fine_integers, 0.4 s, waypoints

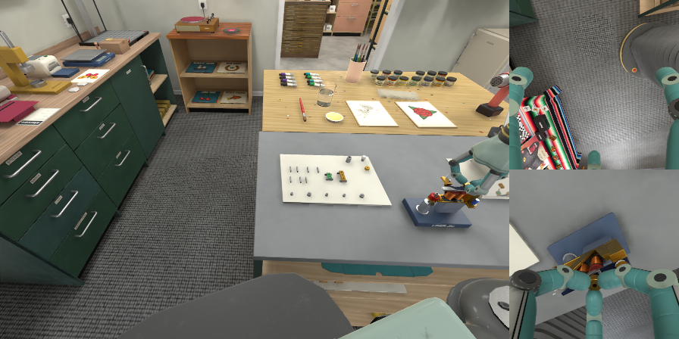R 277 -666 133, 0 -1 -100, -98 -21 0, 11, tips 0 -13 132, 12 6 132, -11 6 132. L 336 442 398, 0 0 -100, 0 -100 0, 142, tips 0 82 147, 71 -41 147, -71 -41 147. Base. Head -18 45. Camera 100 -27 565, 67 -22 -71, -31 -95 0
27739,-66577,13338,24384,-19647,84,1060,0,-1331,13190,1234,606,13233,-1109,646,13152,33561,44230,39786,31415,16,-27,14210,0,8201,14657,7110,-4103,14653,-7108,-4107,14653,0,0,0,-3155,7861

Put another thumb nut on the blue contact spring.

27772,-66510,13358,24437,-19687,323,1542,0,-1553,13230,1470,746,13296,-1318,759,13172,33562,44306,39764,31407,17,-10,14210,0,8201,14657,7110,-4103,14653,-7108,-4107,14652,-2,11,1,-3137,7856
